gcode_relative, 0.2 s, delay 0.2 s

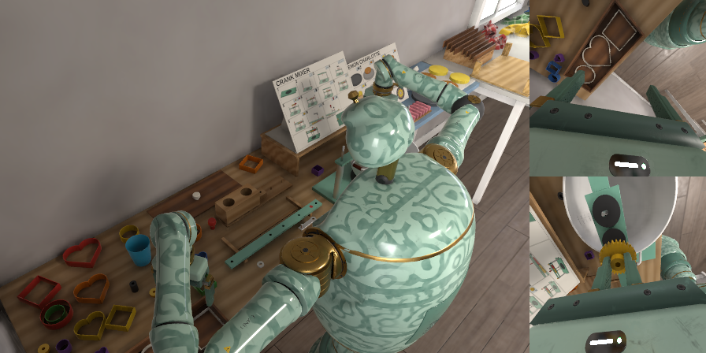R 400 -511 1114, 0 2 -100, -100 0 0, 23. L 256 415 1118, 0 1 -100, -86 -50 0, 110. Base. Camera -276 655 1943, 56 -51 -65, -67 -74 0

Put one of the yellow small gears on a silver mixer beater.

T1 G91 G1 X1.3 Y-4.4 Z-2.3 A0.0 B0.0 C0.0 S0.0
